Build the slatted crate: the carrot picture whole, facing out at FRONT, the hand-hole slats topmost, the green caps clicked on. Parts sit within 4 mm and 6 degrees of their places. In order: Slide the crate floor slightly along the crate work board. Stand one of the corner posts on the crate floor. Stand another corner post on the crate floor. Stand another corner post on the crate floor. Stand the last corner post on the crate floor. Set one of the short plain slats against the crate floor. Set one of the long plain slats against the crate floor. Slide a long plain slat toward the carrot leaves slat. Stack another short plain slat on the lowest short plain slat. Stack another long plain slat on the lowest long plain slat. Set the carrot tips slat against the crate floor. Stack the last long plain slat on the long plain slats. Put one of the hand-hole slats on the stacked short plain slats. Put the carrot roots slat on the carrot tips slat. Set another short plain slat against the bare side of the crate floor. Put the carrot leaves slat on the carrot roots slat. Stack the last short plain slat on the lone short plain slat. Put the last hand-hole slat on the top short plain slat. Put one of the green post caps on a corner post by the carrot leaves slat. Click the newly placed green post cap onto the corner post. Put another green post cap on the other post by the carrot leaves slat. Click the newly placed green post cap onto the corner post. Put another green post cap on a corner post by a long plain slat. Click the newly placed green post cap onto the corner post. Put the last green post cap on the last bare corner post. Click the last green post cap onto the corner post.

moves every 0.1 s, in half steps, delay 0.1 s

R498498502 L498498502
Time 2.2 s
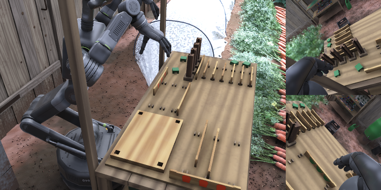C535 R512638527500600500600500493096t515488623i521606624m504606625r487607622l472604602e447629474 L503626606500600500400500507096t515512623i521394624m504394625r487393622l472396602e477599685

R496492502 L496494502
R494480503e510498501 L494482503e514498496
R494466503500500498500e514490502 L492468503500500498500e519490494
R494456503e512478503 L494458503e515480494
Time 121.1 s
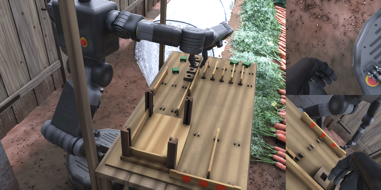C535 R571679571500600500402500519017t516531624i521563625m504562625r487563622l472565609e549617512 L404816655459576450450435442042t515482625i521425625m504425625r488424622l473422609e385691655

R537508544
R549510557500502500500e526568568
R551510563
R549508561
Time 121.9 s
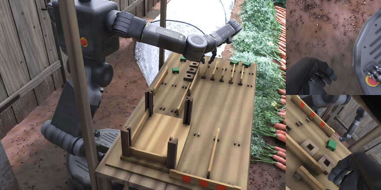C535 R587683589499600501402499520017t515531624i521563625m504562625r487563622l472565609e556637536 L404816655459576450450435442042t515482625i521425625m504425625r488424622l473422609e385691655

hold
hold
R498508502498500500500
R498520500
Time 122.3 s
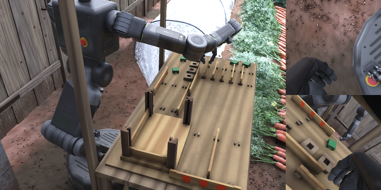C535 R587683589500600501402500520017t515531624i521563625m504562625r487563622l472565609e556637537 L404816655459576450450435442042t515482625i521425625m504425625r488424622l473422609e385691655

R498532500
R498538500t500501500i500498500m500499500r500498500l500499500
R498532500t500502500m499500500
R498522500t500507499i500496499m500499500
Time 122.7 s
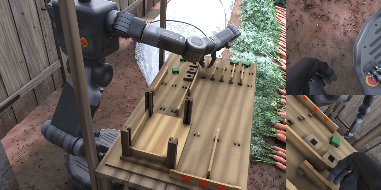C535 R587691589500600500402500520016t516531624i521562625m504562625r487562622l472564609e556639538 L404816655459576450450435442042t515482625i521425625m504425625r488424622l473422609e385691655

R498510502t500499500i500499500m500501500
Rt500504499i500497499m500499500
Rt499498501i500501501
Rt500503500i500499500m500499500r500495500l500495500
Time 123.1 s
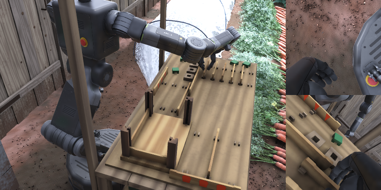C535 R587693589500600500402500520011t516534623i521559625m504562625r487561622l472564609e556641538 L404816655459576450450435442042t515482625i521425625m504425625r488424622l473422609e385691655

Rt500499501m500499501r500497500l500499500
Rt500503500i500495500m500496500r500494500l500496500
Rt500503500m500495500r500494500l500496500
Rt500504500i500495500m500495500r500494500
